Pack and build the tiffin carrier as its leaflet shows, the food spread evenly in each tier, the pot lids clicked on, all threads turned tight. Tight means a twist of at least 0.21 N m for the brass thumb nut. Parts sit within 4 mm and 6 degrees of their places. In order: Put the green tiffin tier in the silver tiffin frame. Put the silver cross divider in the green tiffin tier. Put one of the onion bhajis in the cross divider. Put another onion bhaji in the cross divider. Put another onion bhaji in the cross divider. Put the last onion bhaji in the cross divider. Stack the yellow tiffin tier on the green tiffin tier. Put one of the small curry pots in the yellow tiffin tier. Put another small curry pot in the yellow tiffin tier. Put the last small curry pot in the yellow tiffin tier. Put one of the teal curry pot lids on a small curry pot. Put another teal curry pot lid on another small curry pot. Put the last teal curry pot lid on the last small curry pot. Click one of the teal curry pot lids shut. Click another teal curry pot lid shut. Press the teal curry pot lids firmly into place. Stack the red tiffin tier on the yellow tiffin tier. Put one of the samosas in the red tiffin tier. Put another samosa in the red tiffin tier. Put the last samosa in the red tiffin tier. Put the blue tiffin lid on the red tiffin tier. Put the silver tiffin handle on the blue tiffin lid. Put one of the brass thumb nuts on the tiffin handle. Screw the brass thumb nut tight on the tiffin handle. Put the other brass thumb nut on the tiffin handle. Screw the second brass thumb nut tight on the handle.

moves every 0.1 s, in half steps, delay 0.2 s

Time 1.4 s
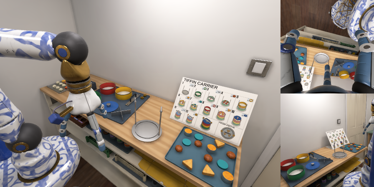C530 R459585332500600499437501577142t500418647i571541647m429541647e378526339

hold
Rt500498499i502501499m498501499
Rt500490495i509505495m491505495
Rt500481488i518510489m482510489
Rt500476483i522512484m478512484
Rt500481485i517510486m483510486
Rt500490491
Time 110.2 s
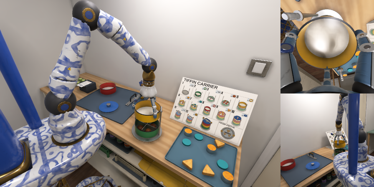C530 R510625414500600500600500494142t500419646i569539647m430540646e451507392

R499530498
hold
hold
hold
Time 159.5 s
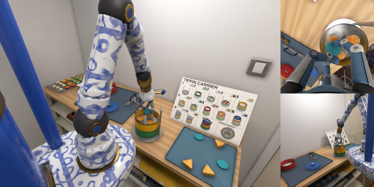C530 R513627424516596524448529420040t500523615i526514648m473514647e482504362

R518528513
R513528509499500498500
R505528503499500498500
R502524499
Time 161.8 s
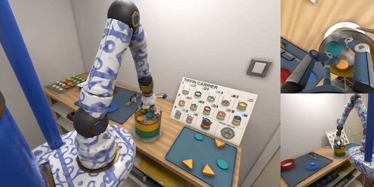C530 R516636426517596524448529420054t500523612i535520647m464520646e486508370

R502414491500502500500t500500502
R506398492500504500500t500500503
R517392487499508502500t500500502
R529398479499512502500t500500498
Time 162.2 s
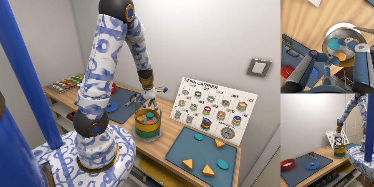C530 R517619424518595524447530421054t500523615i535520647m464520646e480502357

R550428463497520505500t500500498
R567462450497530505500t500500498
R579486440497536505500t500500498
R580498438497536505500t500499499
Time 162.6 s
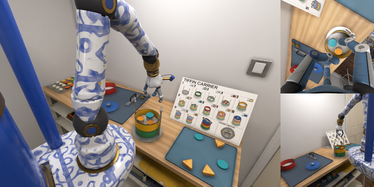C530 R526604417519596520435527429054t500523614i535520647m464520646e472499350

R581504435497536503500
R581508435497538503500t500499499
R580510438498538501500t500500498
R582514437498536501500
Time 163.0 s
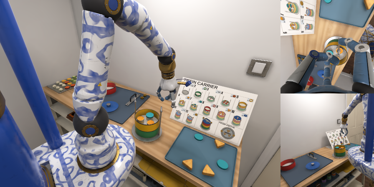C530 R541604405520597514420524445053t500522613i535520647m464520646e476500349

R582518437498536499500t500500498
R581522435498536499500t500500499
R579526436498538499500
R579532436499538496500
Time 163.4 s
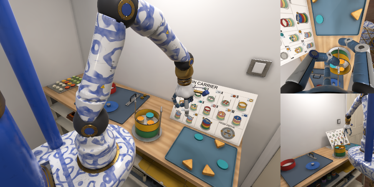C530 R558608391522597507408523468053t500522610i535520647m464520646e485502349

R582538437499536496500t500500501
R582542437499536496500t500501502
R580548438498536494500
R577554441498534494500t500500502
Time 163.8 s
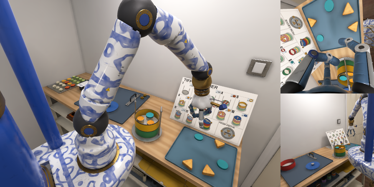C530 R577616375523597500403523497054t500523611i535520647m464520646e500509349

R572560446498532494500t500500502e561544516
R569568449500532494500t500500503e561550518
R563578453500528494500t500500503
R556586457500524494500t500500503
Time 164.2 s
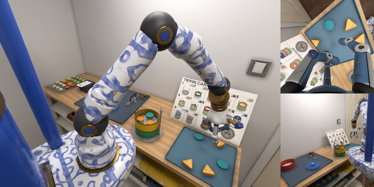C530 R592629363525597493406526521054t500523613i535520647m464520646e513519351

R546592466500520494500
R533590476498514494500t500500498
R517576487499508496500t500500498
R507556496t500500498
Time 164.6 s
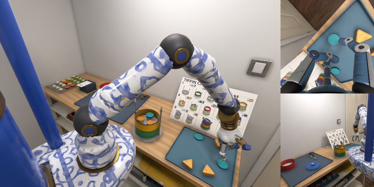C530 R602647354526596489410528534054t500523616i535520647m464520646e526532352

R502530499t500500498
R501510502499500498500t500499499
hold
Rt500499499
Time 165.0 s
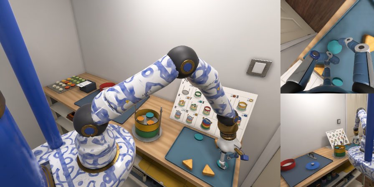C530 R603655354527596489411529536054t500523613i535520647m464520646e529537353

hold
Rt500500498
Rt500500497
Rt500501497
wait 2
Rt500500501
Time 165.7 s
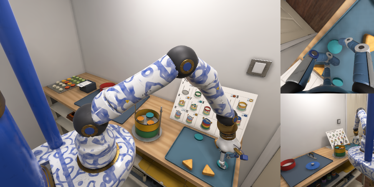C530 R603655354527596489411529536054t500523610i535520647m464520646e529537354

hold
Rt500500502
Rt500500502
Rt500500502
Rt500500503
Rt500500503
R500502500t500500503
R498516499t500500503
R497526497
R498520499t500500498
Rt500500498
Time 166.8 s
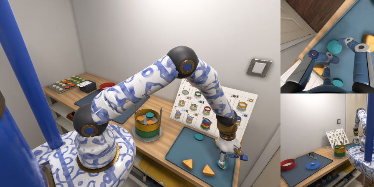C530 R603656354527596489411529536054t500523615i535520647m464520646e529538354

hold
R499500498t500499499
hold
hold
Rt500500498i494497500m505497501
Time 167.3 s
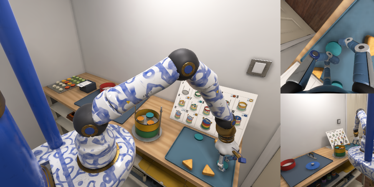C530 R602659353527596489411529536053t500522613i535520647m464520646e530539354

hold
Rt500501498m506497501
Rt500500498i494497500m506497500
Rt500500499i494497500m507496500
hold
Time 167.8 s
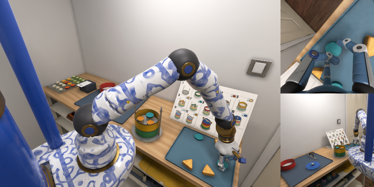C530 R602659353527596489411529536046t500523611i530517647m469518647e530539354

Rt500500501
Ri496498500m505498499
Rt500500502i495497499m507498498
Rt500500502i493497498m509498497
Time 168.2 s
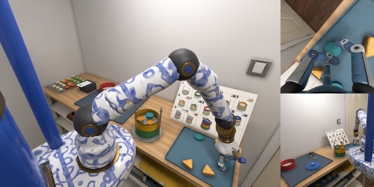C530 R602659353527596489411529536040t500523611i527515647m473515648e530539354

Rt500500503i491497498m510499497
Rt500500503i489498497m511499497
R500496500t500500503i488500497m512499497
R499472502
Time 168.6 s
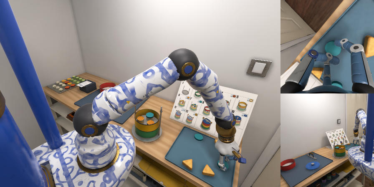C530 R602659353527596489411529536039t500523614i527513647m474514647e530539354

R493442504500502500500
R482416509502504499500
R473402516502506499500
R463400523501510502500
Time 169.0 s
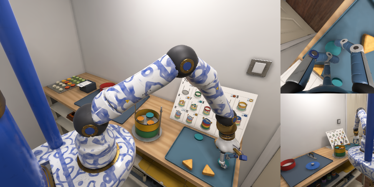C530 R601651354527596489412529537039t500523616i527514648m473515647e525532353

R452404530501512502500
R442412537501514502500
R434418540501516504500e429446520
R429424543501518504500
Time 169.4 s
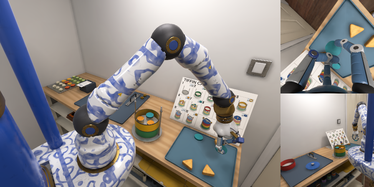C530 R593631359527596488415530543040t500523616i527514648m473515647e512518355

R424432549501518504500
R419440550499520502500
R415446551499520502500
R413452554501522504500
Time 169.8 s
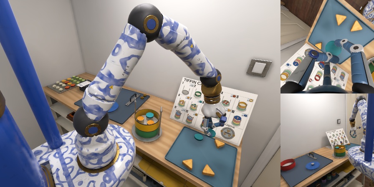C530 R580617367525596486419528552040t500523616i527514648m473515647e500510358

R412458554501522504500
R410466555499522502500
R406470558499522502500
R406476558499522502500
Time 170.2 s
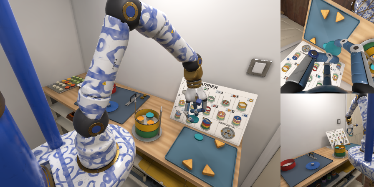C530 R560606380521596482429528565040t500523616i527514648m473515647e483503358

R404482559499524502500
R404488559499524502500
R404492559499524502500
R404498559499522502500
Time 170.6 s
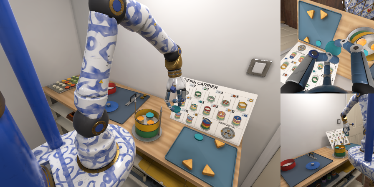C530 R540601392518596478441529575040t500523616i527514648m473515647e475501358

R408512555498522501500
R426546546500518500500
R449578533501512502500
R473596516501508502500
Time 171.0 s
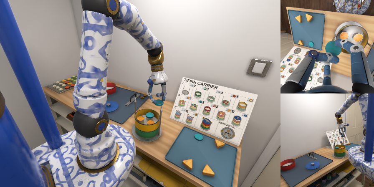C530 R523601402515596475452530583040t500523616i527514648m473515647e472501360

R487596506
R496576501
R500556500
R500530500
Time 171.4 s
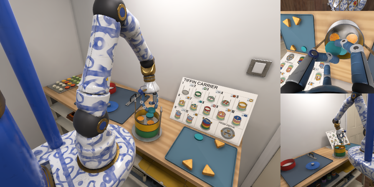C530 R516619407513595473457530585040t500523616i527514648m473515648e477505371

hold
hold
hold
R502510491
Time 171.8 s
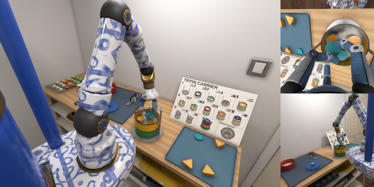C530 R516627407513596474457529585040t500523616i527514648m473515648e479507375

R503522482499500502500
R503530480
R502532487
R500528494
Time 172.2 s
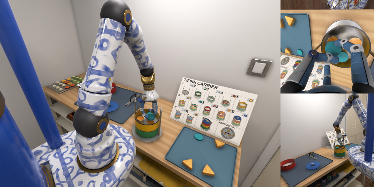C530 R516630404512596473457529585040t500523616i527514648m473515647e481508376

R499524498
R499516498
R500506500
hold
